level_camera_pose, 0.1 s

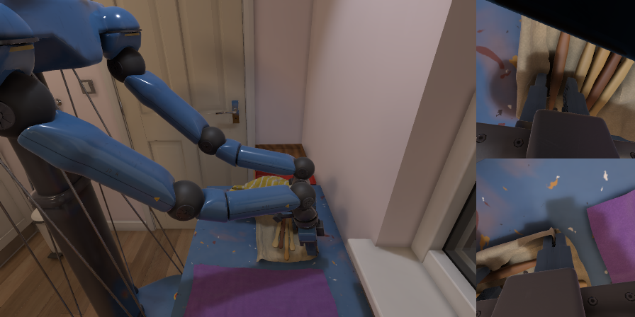R 203 651 551, 21 98 -1, -23 3 -97, 2. L 190 653 668, -1 99 -12, -100 0 5, 23. Base. Camera 1504, -2 48 87, 100 5 0
R551663388521598499477503403002 L547663417499599488400500505023 B500500500

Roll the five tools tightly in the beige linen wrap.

R551663388521598499477503403003 L547665417500599488400500505023
